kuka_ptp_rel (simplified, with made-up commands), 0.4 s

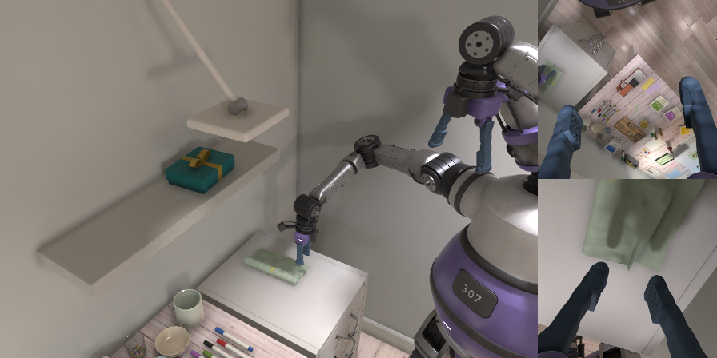R joints -18 77 -3 107 -111 72 71, 353 -509 811, 5 -1 -100, -80 -60 -3, 40. L joints 155 -2 -100 56 -27 115 -112, 307 -29 1434, 0 0 -100, 0 100 0, 100. Torso joints 257. Camera 931 445 1816, -37 -77 -52, -90 44 -2

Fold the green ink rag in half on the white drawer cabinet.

R: PTP_REL {A1 7.99, A2 -6.90, A3 -7.90, A4 -5.78, A5 -4.80, A6 2.02, A7 -1.72}
L: PTP_REL {A1 0.01, A2 0.14, A3 0.00, A4 0.18, A5 0.00, A6 -0.06, A7 0.02}
